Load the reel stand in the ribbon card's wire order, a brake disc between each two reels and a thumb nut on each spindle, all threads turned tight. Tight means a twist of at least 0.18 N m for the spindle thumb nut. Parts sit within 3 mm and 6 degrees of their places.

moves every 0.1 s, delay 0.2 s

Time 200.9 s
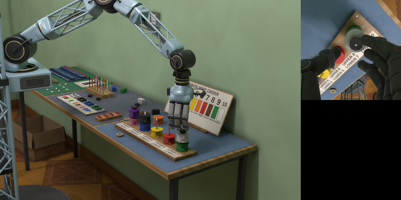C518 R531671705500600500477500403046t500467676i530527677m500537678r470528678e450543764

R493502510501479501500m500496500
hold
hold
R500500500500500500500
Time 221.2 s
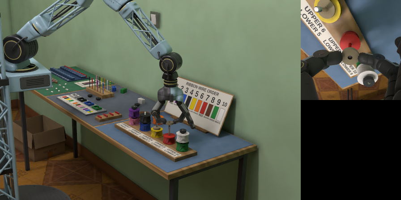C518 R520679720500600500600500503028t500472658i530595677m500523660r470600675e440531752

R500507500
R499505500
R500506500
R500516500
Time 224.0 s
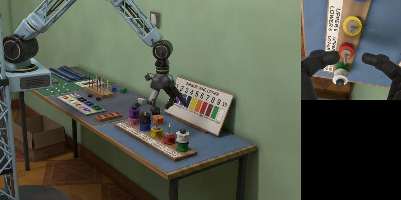C518 R512667733500600499570500571041t500467658i530623658m500531660r470623658e429518751

Rt500493508i500496504m500507507r500496504
Rt500478517i500486511m500525517r500485511
Rt500457519i500474517m500546518r500474517
Rt500450512i500471517m500550510r500472517
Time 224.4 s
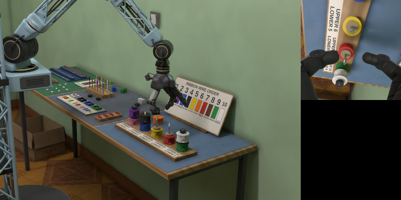C518 R512667733500600500570500571043t500466659i530624658m500532662r470624657e429519750

Rt500465504i500479511r500480511
Rt500481498
Rt500491497m500505499r500495502
Rt500494498
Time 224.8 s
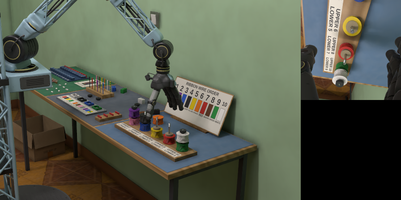C518 R512667733500600500570500571150t500414678i530593677m500588678r470594677e429519750

R499499501t500500499i500498500m500498500r500497500
R496496506t500506500i500494500m500494500r500495500
R491493513t500510500i500492500m500491500r500492500
R485494524t500511500i500490500m500490500r500490500
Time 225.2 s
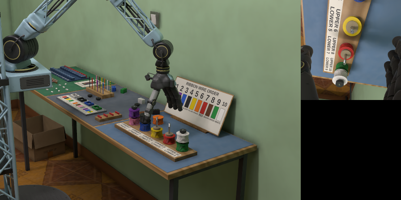C518 R512667733500600500570500571152t500409676i530590678m500590678r470590678e429519751

R479497533t500509500i500490500m500489500r500490500
R476500538t500507500i500489500m500489500r500490500
R474502540t500506500i500489500m500489500r500490500
R473504541501498500500t500505499i500489499m500489499r500490499
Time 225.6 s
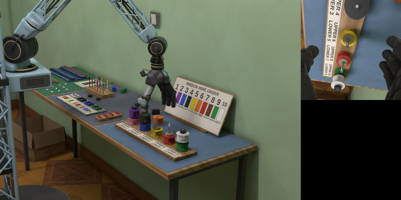C518 R505665744500600499570500571130t500422677i530577679m500576678r470577679e425514755

R473505541501496500500t500506499i500489500m500489500r500490500
R473504541500494500500t500506499i500489500m500489500r500489500
R474505541500493501500t500508499i500489500m500489500r500489500
R474505541500492501500t500509500i500489500m500488500r500489500
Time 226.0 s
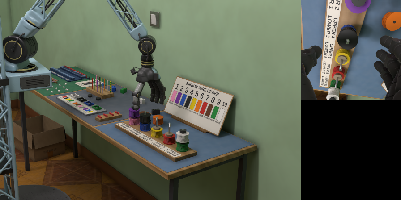C518 R494667761501600500568500574110t500429676i530563678m500562678r470565678e420508763

R474506540500492500500t500509500i500489500m500488500r500489500
R474505540500491500500t500510500i500488500m500488500r500489500
R474505541501490501500t500510500i500488500m500488500r500488500
R474506541501490501500t500510500i500488500m500488500r500488500
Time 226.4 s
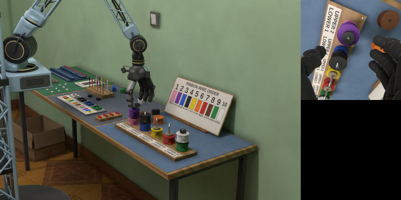C518 R483669778501600499559500581088t500437676i530550678m500549678r470552678e417504772

R474506541500490500500t500510500i500488500m500488500r500488500
R473505541500489500500t500510500i500488500m500488500r500488500
R474505541500489500500t500511500i500490500m500495500r500488500
R474505540501488500500t500512500i500495500m500495500r500494500
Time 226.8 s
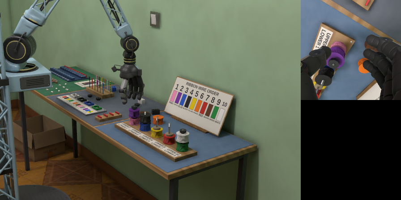C518 R472671795501600499546500589063t500448676i530536678m500535678r470538678e414502780

R473506541501488500500t500512500i500496500m500497500r500495500
R473505541500488501500t500512500i500498500
R474505540500488501500t500501500i500499500m500499500
R474506540500488500500t500503499i500497499m500498499r500497499
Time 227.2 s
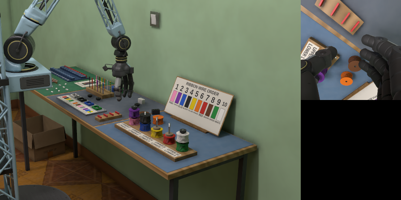C518 R460674812501600500530500595044t500461676i530528678m500528678r470529678e412501788

R473506540501488500500t500502500i500499500m500499500r500500499
R474505542501488500500t500505500r500501500
R474505541500488501500t500505500i500501500r500501500
R473506541500488500500t500501500
